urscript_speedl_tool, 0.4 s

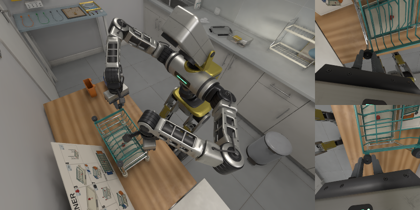R -161 634 470, 0 100 0, -74 0 -67, 25. L 0 635 254, 0 100 0, -13 0 99, 23. Base. Camera 852, 5 79 60, 100 -7 0

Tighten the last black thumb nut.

speedl(in_tool([0.000, 0.000, 0.000, 0.00, 0.00, 0.11]), a=5) # right
rq_move(255) # right
speedl(in_tool([0.000, 0.000, 0.001, 0.00, 0.00, 0.12]), a=5) # left
rq_move(255) # left
set_base([0.000, 0.000, 0.000])
